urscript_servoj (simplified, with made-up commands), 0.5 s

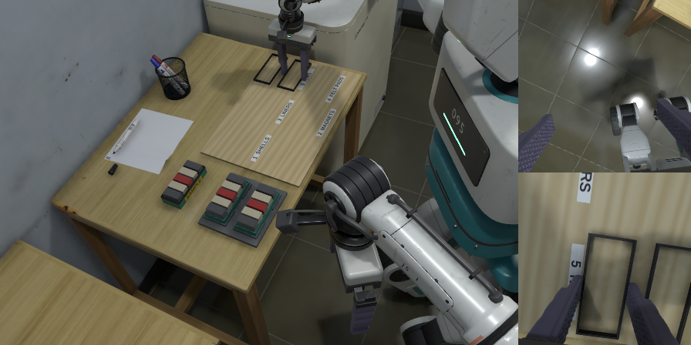R joints 97 92 -115 84 -88 72 -63, 337 -612 22, 0 0 -100, 82 -58 0, 55. L joints 127 49 -101 110 118 -98 61, 385 214 299, 0 0 -100, 0 -100 0, 128. Torso joints 305. Base. Camera 493 542 1036, 0 -62 -79, -99 13 -10
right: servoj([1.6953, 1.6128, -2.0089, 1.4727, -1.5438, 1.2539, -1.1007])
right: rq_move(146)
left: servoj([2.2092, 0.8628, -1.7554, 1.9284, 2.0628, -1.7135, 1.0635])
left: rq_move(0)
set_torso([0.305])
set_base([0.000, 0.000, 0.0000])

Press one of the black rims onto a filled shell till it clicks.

right: servoj([1.7264, 1.6313, -1.9390, 1.5374, -1.5729, 1.3536, -1.0494])
right: rq_move(159)
left: servoj([2.2086, 0.8634, -1.7557, 1.9278, 2.0623, -1.7134, 1.0625])
set_base([0.000, 0.000, 0.0001])
